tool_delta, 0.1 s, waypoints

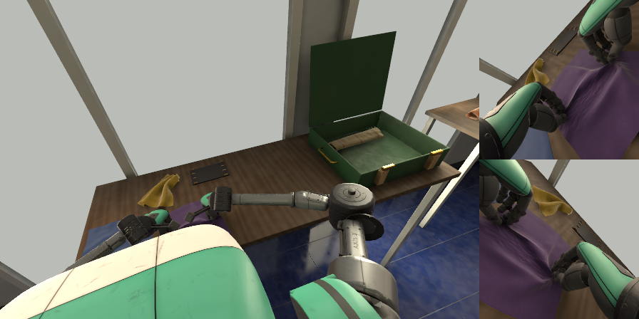R -159 685 508, -1 100 2, -53 -2 85, 0, tips 14 42 122, 23 51 125, 4 52 125, -13 48 122, -28 50 109. L -312 685 452, 0 100 4, 4 4 -100, 5, tips 15 -37 124, 21 -57 125, 4 -58 125, -13 -53 122, -28 -55 110. Base. Camera 700, -5 63 77, 100 8 0

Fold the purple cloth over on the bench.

R500500494501500500586t501455502i498547500m500544501r500549500l499548497 L500499492499500500580t500541501i501461500m500461500r500456499l500457497 B500500500
